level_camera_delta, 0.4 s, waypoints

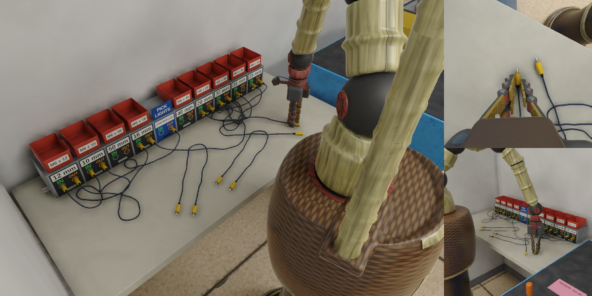R 264 863 1092, 2 100 0, -36 1 -93, 12. Base. Camera 883, -1 68 74, 100 2 0

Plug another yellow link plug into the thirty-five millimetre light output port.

R500487499500492500488
